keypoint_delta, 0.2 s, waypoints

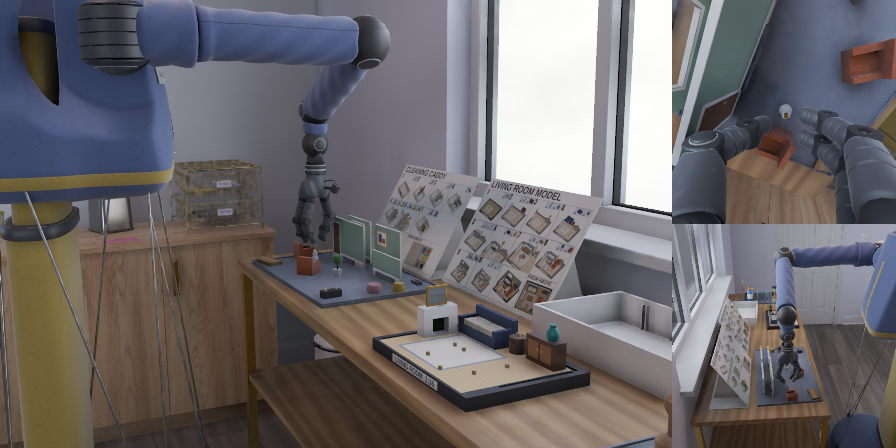R -67 420 2162, -2 100 -2, -67 -3 -74, 31, tips 0 -27 176, 15 26 178, -15 26 178. Base. Camera 508, 0 18 98, 100 2 0

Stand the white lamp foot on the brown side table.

R499508500t500500500i500500500m500499500 B500500500
